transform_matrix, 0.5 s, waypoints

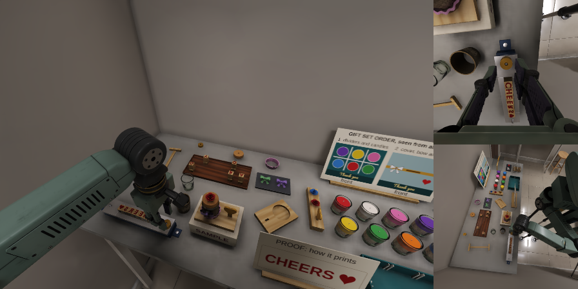R 437 254 79, 3 4 -100, -100 9 -3, 31. Base. Camera 237 28 539, 74 26 -62, 33 -94 0
matrix: -0.088 -0.996 0.031 0.437 -0.995 0.090 0.044 0.254 -0.046 -0.027 -0.999 0.079; gripper: 0.031
base: 0.000 0.000 0.000

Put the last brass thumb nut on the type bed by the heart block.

matrix: -0.210 -0.955 0.209 0.520 -0.946 0.252 0.202 0.269 -0.245 -0.155 -0.957 0.122; gripper: 0.034
